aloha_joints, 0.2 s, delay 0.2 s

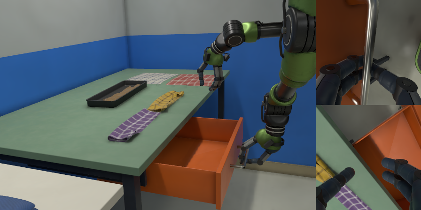R joints -18 -23 111 -40 -54 -116, 408 -183 918, 21 0 -98, -85 49 -18, 42, tips 0 -30 145, 12 29 146, -12 29 147. L joints -75 -11 61 -3 -51 77, 231 19 697, 67 0 -74, -74 0 -67, 0, tips 0 2 143, 12 -4 145, -12 -3 145. Torso joints 789. Base. Camera 123 1031 1204, 37 -88 -28, -93 -37 -5
[-1.317, -0.184, 1.070, -0.048, -0.882, 1.349, 0.00, 0.000, 0.002, 0.143, 0.012, -0.004, 0.145, -0.012, -0.003, 0.145, -0.321, -0.395, 1.941, -0.703, -0.945, -2.019, 0.33, 0.000, -0.030, 0.145, 0.012, 0.029, 0.146, -0.012, 0.029, 0.147, 0.789, 0.000, 0.000, 0.000]

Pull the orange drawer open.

[-1.383, -0.197, 1.091, -0.047, -0.892, 1.413, 0.00, 0.000, -0.020, 0.129, 0.012, 0.012, 0.136, -0.012, 0.013, 0.136, -0.321, -0.396, 1.940, -0.704, -0.944, -2.017, 0.33, 0.000, -0.030, 0.145, 0.012, 0.029, 0.146, -0.012, 0.029, 0.147, 0.789, 0.000, 0.000, 0.000]
